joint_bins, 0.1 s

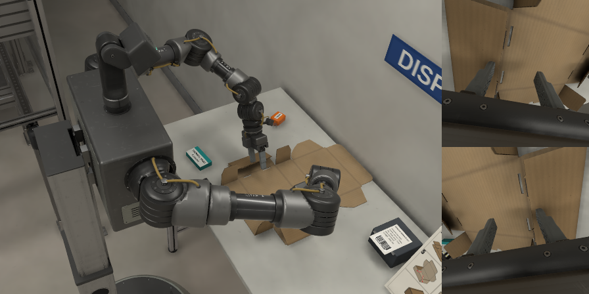R joints 83 25 -114 79 -44 13 -37, 571 -142 938, -2 39 -92, 6 -92 -39, 66. L joints 80 24 -109 84 -45 4 -27, 556 100 938, 2 -40 -92, 5 -92 40, 66. Torso joints 884. Base. Camera -132 -946 2260, 32 63 -71, 91 -42 4

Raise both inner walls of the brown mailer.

126 126 128 125 129 128 127 153 126 127 128 125 130 129 126 154 128 128 128 128
